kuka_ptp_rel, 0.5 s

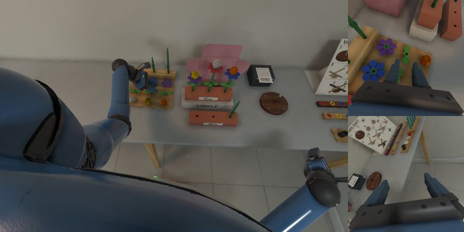R joints 30 -15 128 0 -58 -158, 454 -431 962, 71 -41 -57, -65 -70 -30, 94. L joints 31 28 66 41 -95 91, 597 352 871, 31 -57 -76, -88 -47 0, 33. Torso joints 695. Base. Camera 91 26 1604, 45 19 -87, 39 -92 0

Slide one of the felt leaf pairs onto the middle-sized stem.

R: PTP_REL {A1 -0.10, A2 -0.07, A3 0.11, A4 -0.11, A5 -0.01, A6 0.09}
L: PTP_REL {A1 -5.80, A2 -0.09, A3 -4.26, A4 -0.12, A5 7.99, A6 2.01}
